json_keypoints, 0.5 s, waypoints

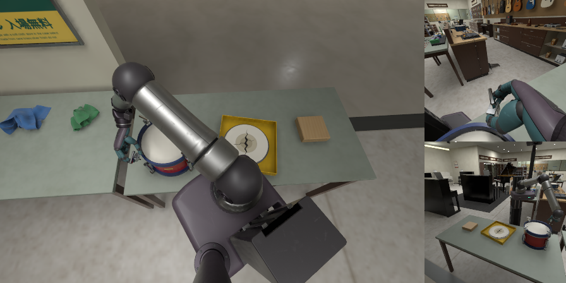R 440 238 250, -59 -18 -78, -27 96 -2, 28, tips 16 24 124, 24 66 125, 6 69 125, -10 43 56, -22 42 50. Base. Head -33 63. Camera -4 122 1020, 37 -24 -89, -54 -84 0
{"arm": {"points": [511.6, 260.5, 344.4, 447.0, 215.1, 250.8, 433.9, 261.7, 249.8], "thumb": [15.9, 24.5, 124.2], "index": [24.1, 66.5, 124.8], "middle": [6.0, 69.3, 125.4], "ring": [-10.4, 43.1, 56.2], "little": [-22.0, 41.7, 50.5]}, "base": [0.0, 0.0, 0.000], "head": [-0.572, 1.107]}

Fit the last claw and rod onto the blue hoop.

{"arm": {"points": [514.3, 251.4, 318.7, 447.8, 213.3, 224.8, 438.6, 245.6, 224.2], "thumb": [16.4, 40.7, 119.7], "index": [22.7, 60.0, 123.2], "middle": [6.1, 59.3, 122.2], "ring": [-10.7, 42.5, 56.0], "little": [-21.3, 40.9, 51.0]}}
